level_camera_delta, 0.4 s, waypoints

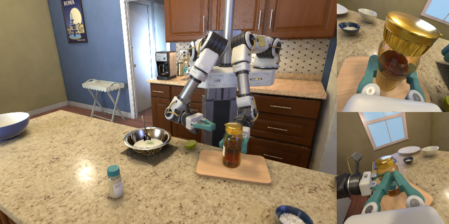R 141 300 675, 65 0 -76, -76 0 -65, 0. L 213 360 638, -51 31 -80, -84 0 54, 62. Camera 442, -1 33 94, 100 3 0

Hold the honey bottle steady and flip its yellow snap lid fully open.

R530500481 L501502500500500500490
